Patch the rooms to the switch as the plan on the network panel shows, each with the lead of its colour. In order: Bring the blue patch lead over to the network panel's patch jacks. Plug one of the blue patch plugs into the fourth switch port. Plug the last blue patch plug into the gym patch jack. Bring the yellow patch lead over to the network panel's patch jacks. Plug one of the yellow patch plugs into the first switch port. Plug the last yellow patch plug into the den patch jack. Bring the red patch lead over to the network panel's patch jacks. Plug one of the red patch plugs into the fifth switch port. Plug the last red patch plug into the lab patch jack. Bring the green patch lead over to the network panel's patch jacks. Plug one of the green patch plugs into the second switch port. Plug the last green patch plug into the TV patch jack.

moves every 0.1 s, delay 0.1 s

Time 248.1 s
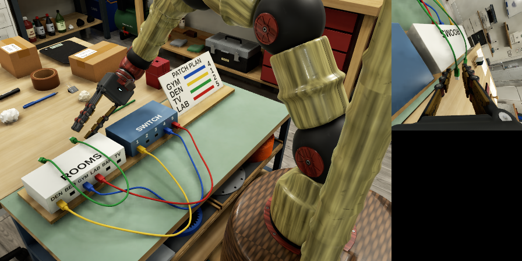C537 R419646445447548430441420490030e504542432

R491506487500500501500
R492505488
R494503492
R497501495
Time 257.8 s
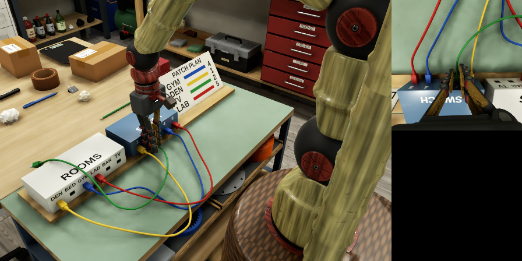C537 R469656442503600497440500420013e520512396

R498498502
R499498502
R500498501
R501498500501500501510
R501498500501500501509
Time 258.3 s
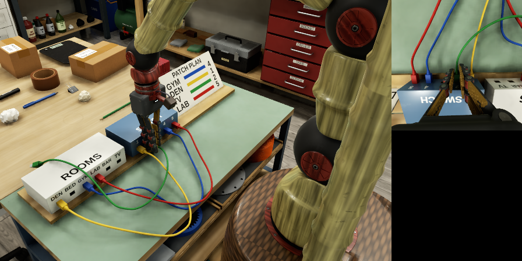C537 R469656442503600498440500420013e520512396

hold
hold
hold
hold
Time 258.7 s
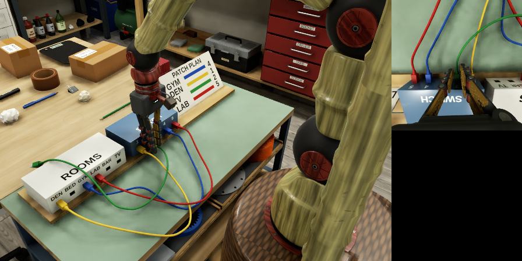C537 R469656442502600498440500420022e521511395

hold
hold
R501491499
R502482499
R501468498501500500503
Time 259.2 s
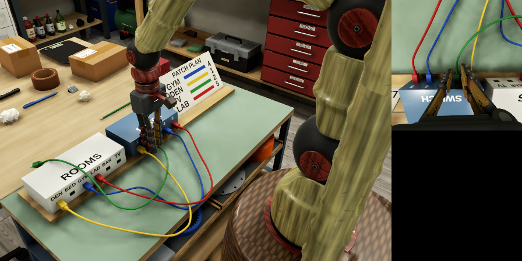C537 R469655442502600498440500420022e521511395

R500460497500500500528
R489460495500499500500
R476470492499498499540
R460483488498497497540
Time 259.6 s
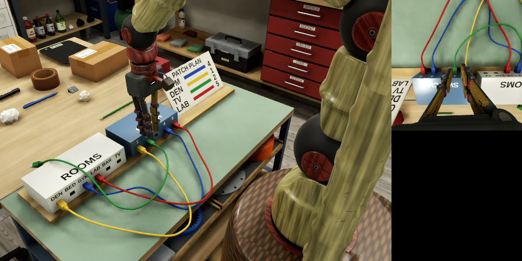C537 R467640440502600499440500420023e527505389

R449493485497496496540
R444498484496496496536
R443498484497496496500
R444499483497496497500
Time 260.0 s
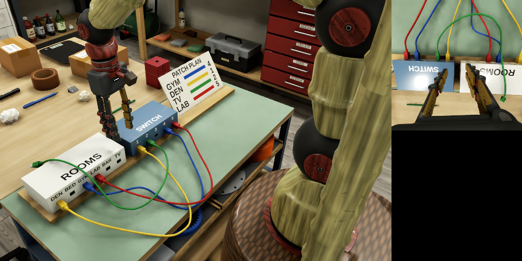C537 R443637433509599495445501416059e510510391

R444499483497495497500
R444499484497496497500
R443499484497496497500
R446501484497496497500
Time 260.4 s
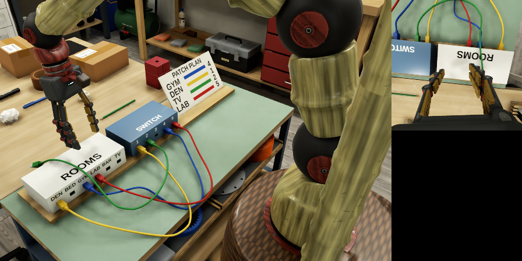C537 R422637427515599492450501413068e497517392

R449503485498496497500
R454505487498497498500
R460506488498497498500
R471505492
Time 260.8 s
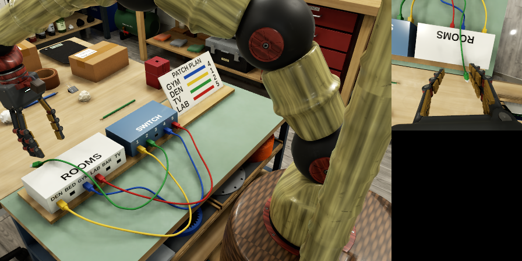C537 R399640420521597490455501411068e476534393

R482504495499498499500
R493500498
R499499499500500501500
hold
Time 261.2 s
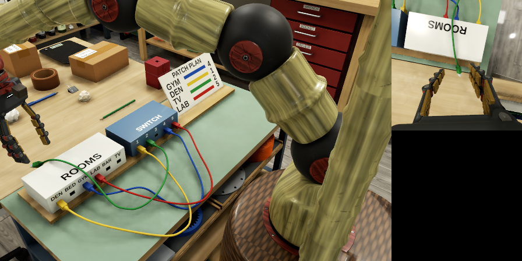C537 R393641419523597490457500410068e472539393

hold
R502498503495502504488
R503498505489505507468
R506499508479510510500
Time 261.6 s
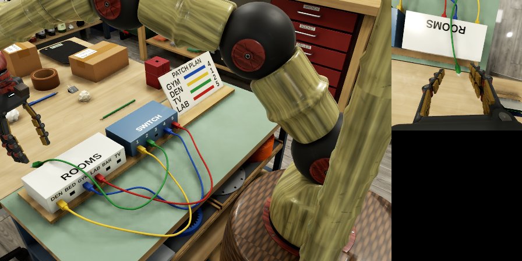C537 R394641419517597483454492412068e474537395

R507501509470513510464
R508506510465515505500
R506511509464515500500
R505512506471512497500
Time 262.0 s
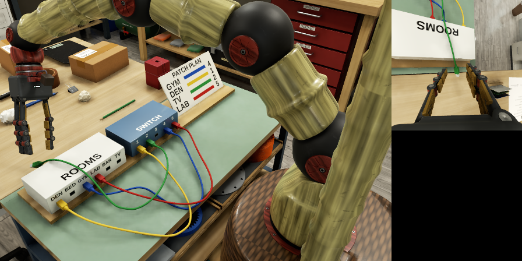C537 R396642423504584446442458430049e477542408

R504508504480508497500
R503500500490504498500
hold
hold
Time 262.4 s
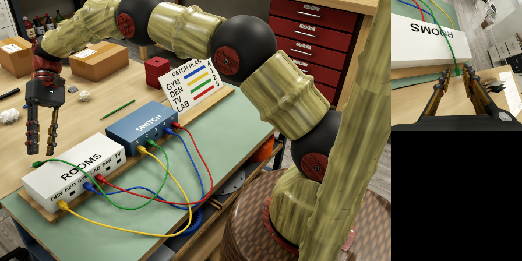C537 R396646424501568427434446448032e476557419

R502499500
hold
hold
R502499500
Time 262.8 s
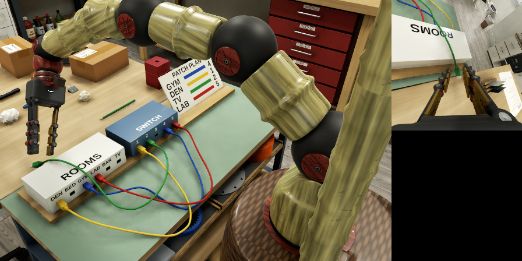C537 R396646424501568427434446449032e476557420

hold
hold
hold
R501500497502499500500
R500501494504497499500
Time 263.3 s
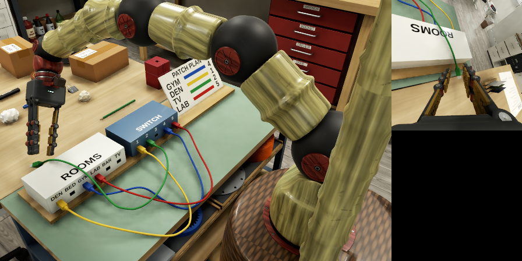C537 R397646424501568427434446448032e476557420

R499504490506495499500
R499507489507494498500
R500508488505496499500
R501508490
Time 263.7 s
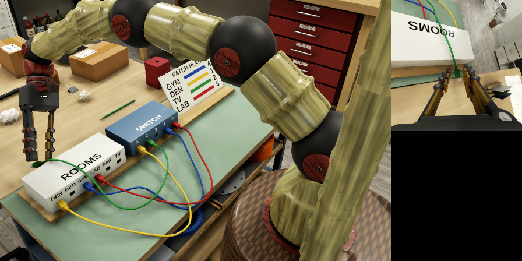C537 R396649420507574433437452440032e473556416

R503506493
R503504495500500500500
hold
hold
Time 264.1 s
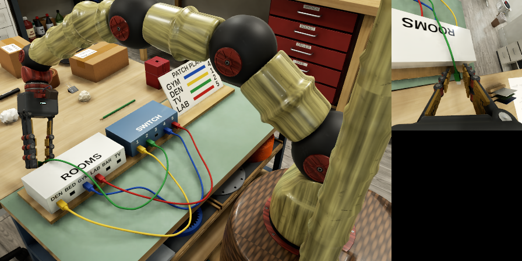C537 R396652417508575434437452439032e473556414

hold
R501498500500500500468
hold
R502498500
hold
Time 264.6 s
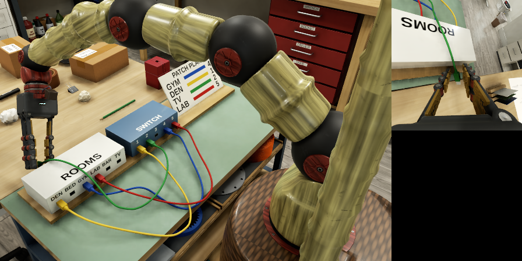C537 R396652417508575434437452439032e473556414

hold
hold
hold
hold
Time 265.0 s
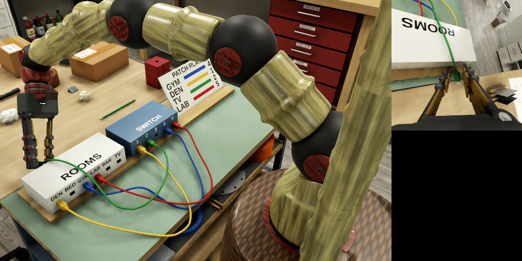C537 R396652417508575434437452439026e473556414

hold
hold
hold
hold
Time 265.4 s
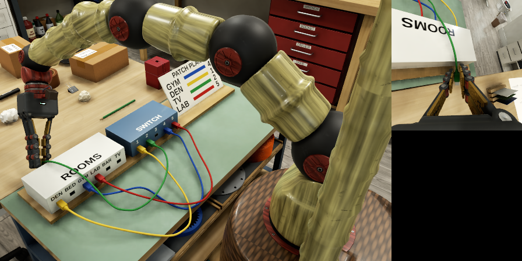C537 R396652417508575434437452439014e473556414

hold
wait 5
R501497500
hold
hold
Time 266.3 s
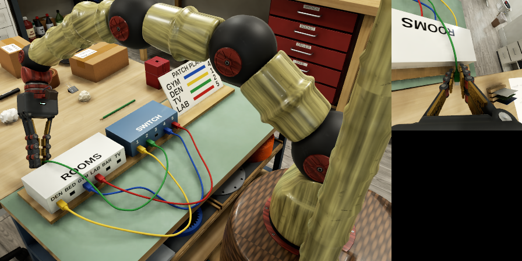C537 R396652417508575434437452439013e473556414

R502498499
hold
R502497500
R502491500502498501500
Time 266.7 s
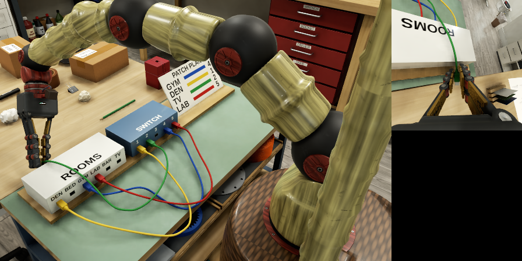C537 R396652417508575434437452439013e473555414

R503484500504495502500
R508473498508491503500
R516468497511487505500
R529470497515483507500
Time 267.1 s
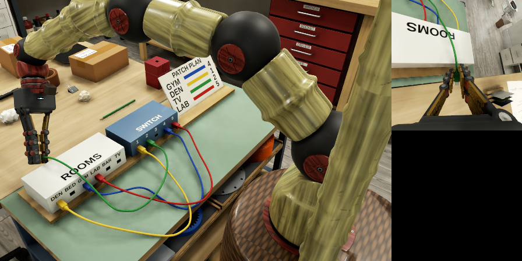C537 R397647417510578439442454432013e474550411

R543480497518480509500
R551488497519480510500
R554493498518480510500
R556496499517482510500
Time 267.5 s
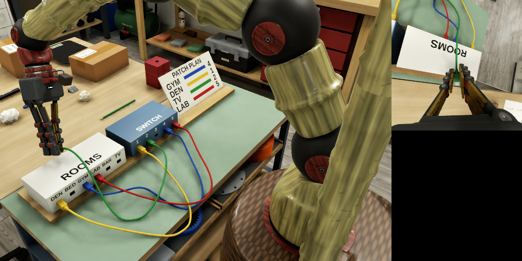C537 R412638416511592461467467412013e487526399

R559498500516483511500
R562499502514485511500
R563500503512487511500
R560504504510489510500
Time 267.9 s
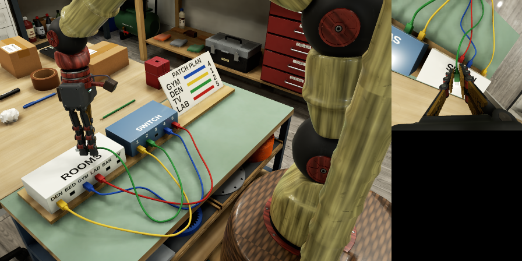C537 R436638416502599485494485401013e510509387

R556509504509491508500
R546517504507493506500
R535523505504495504500
R519527506502497502500
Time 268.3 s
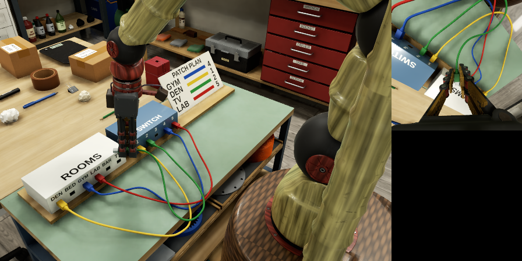C537 R458642418489599497508498400013e530502379

R506526507
R498521506
R497514504
R498505502
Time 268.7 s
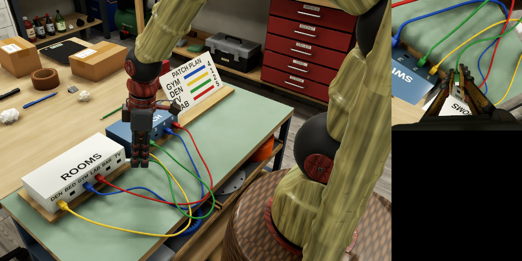C537 R462654421488599498511500401013e526507383

hold
R502498500
hold
hold
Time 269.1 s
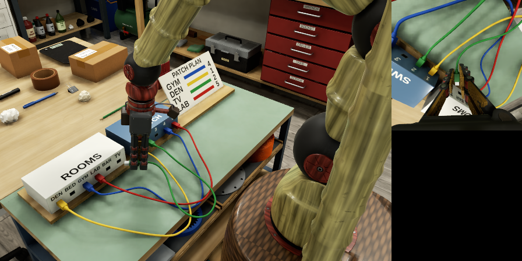C537 R461655421487599499511500401013e526507383

hold
R499499499500506500500
R498499497500513499500
R496499495500524499500
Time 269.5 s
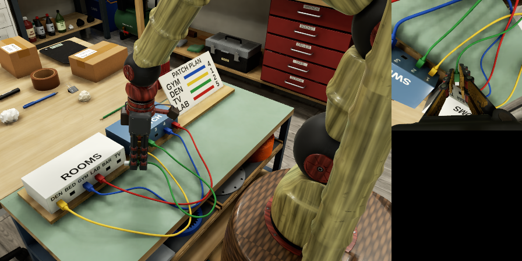C537 R461655421488599499506500400013e526507383

R494499493500533498500
R492499491500537498500
R493500491499537498500
R495499494499529499500
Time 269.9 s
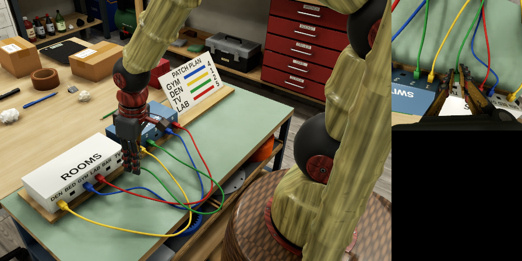C537 R458655417492600505456501410013e522507381

R497499497499520500500
R499498499
R501498499500504500500
R501498499500501500500
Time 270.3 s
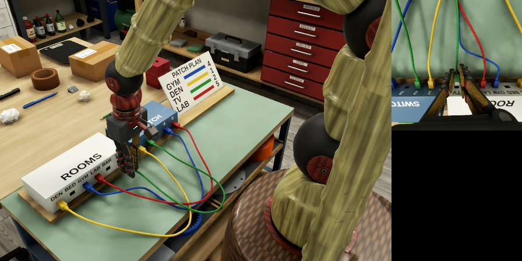C537 R457656416493600505440500420013e521507381

hold
hold
R500499502
R499500504
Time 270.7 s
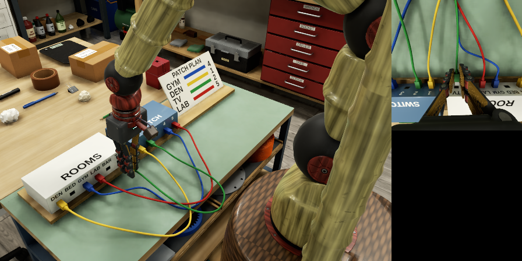C537 R456656416494600505440500420013e521507381

R496500505
R495500506
R495500505
R497499504
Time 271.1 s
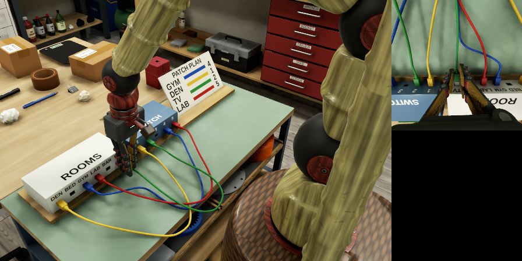C537 R454656418494600505440500420013e519508382

R499498502
R499498502
hold
hold
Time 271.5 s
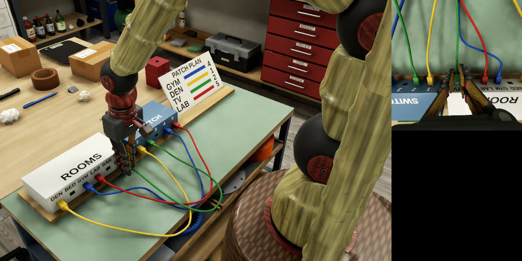C537 R454656419494600505440500420013e518508383

hold
R499498501
R498498502
R496498504
R494498506
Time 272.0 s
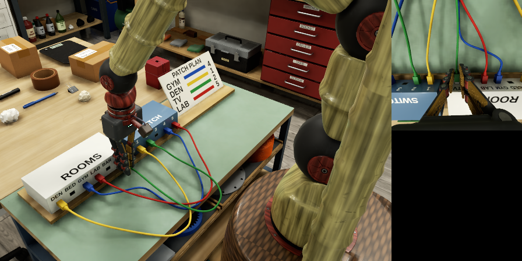C537 R453656419494600505440500420013e518509383

R494499506
R494499505
R496498504499499498500
R497497504497498496500
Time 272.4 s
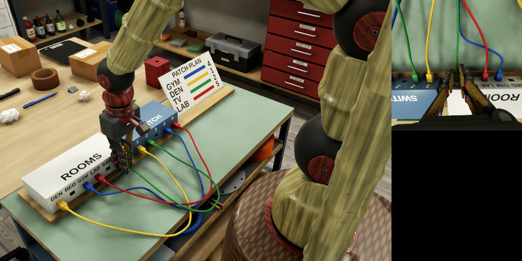C537 R452656420494600505440500420013e516509384

R497497504498497498500
R498498504501497502500
R498499503505499507500
R498500502507501509500
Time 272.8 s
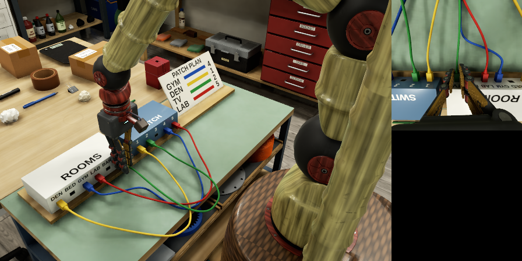C537 R452657420496600503442500419013e516510385

R497500502505504507500
R496499502502505503500
R496498503499502499500
R497497504498499498500
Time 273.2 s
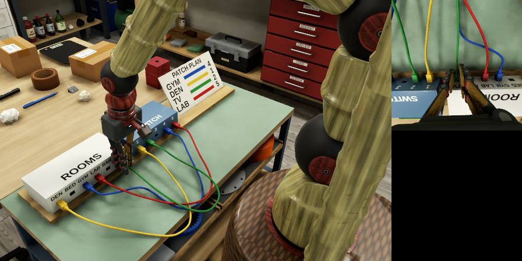C537 R452657420491599507438501421013e517509383

hold
hold
R497498503501500501500
hold
hold
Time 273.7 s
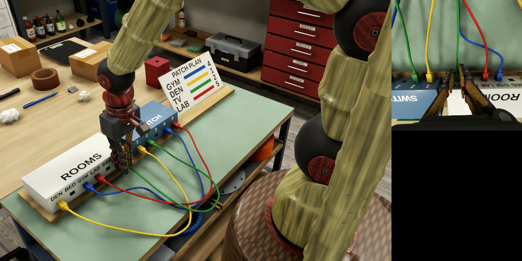C537 R452656420494600505440500420013e516509384

R498498502
R499498501
R501498501
R501498500500499501510
R502498500500500501509
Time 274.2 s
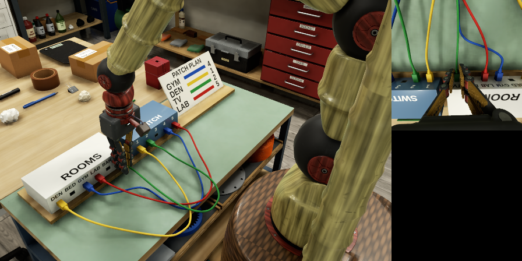C537 R452656420494600505440500420013e516509384

hold
hold
hold
hold
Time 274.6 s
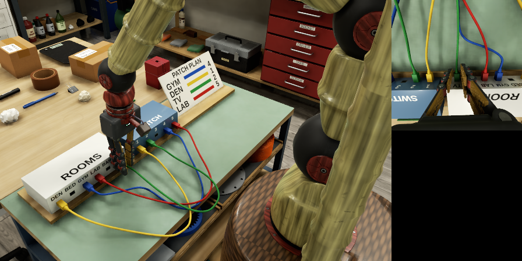C537 R452656420493600505439500420022e517509384

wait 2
R501491499500500499500
R502482499
R503468499499500499500
R505458497498500498509
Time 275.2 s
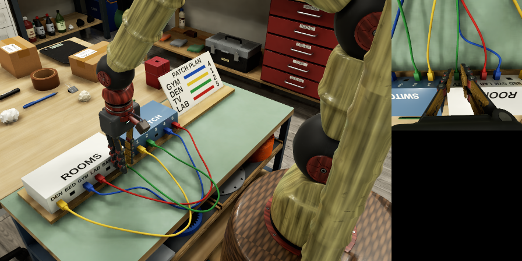C537 R452653420494600505439501420022e519507383

R507450495498500498500
R511449492498500497526
R516450488498501497500
R519451486498501498540
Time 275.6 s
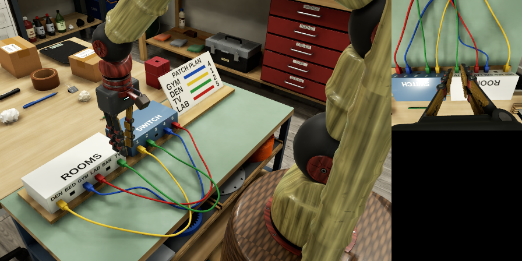C537 R455633417497600503439500420026e531498375

R520454485498501498500
R518457486498501498533
R514467489
R510477493499501498500
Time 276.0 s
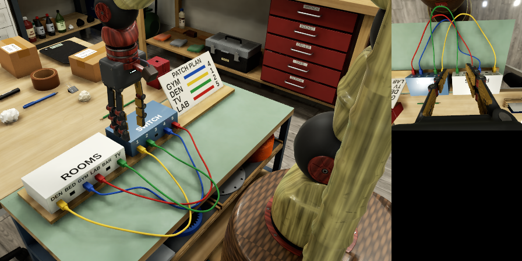C537 R462617412499600501438500421055e541493370

R506489496
hold
hold
hold
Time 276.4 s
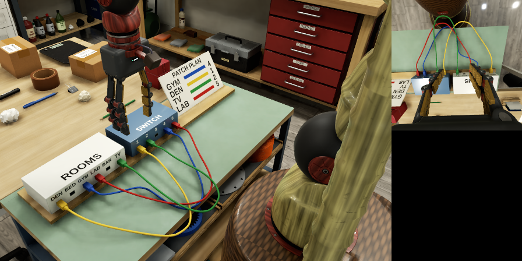C537 R464611410500600500438500422070e545492367

R502498500
hold
hold
hold
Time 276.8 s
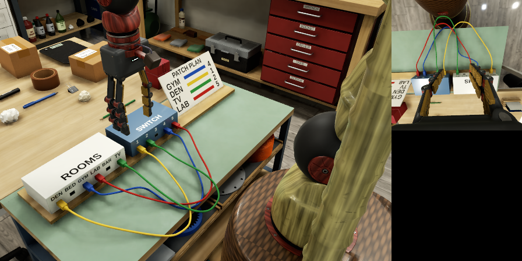C537 R464611410501600500438500422070e545492367

hold
hold
hold
hold
